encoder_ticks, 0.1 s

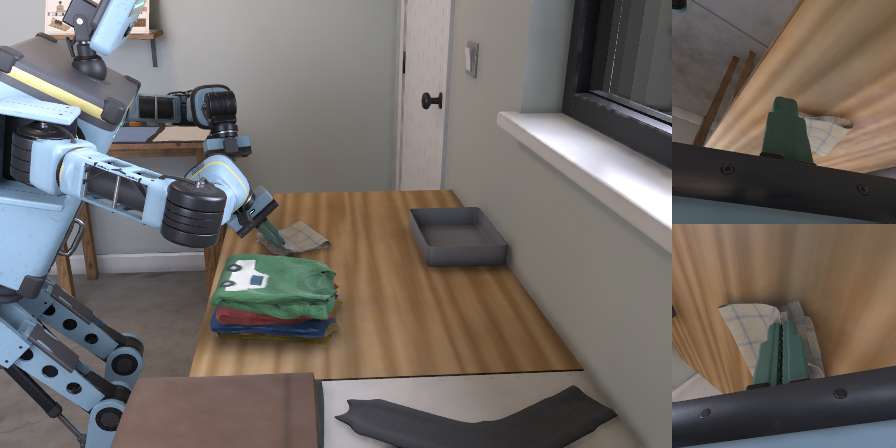R joints 107 39 -94 126 -141 77 -10, 505 -107 35, 58 14 -80, -78 -18 -60, 2. L joints 101 48 -69 129 -96 79 2, 418 115 100, 9 -39 -92, 97 25 -1, 0. Torso joints 364. Base. Camera 392 -1480 602, 17 92 -36, 98 -18 0
3269,2495,979,3480,440,2927,1934,2,3197,2599,1265,3512,956,2951,2067,0,364,0,0,2048

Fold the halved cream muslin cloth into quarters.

3291,2487,973,3474,457,2926,1937,1,3198,2599,1265,3512,957,2951,2067,0,363,0,0,2048
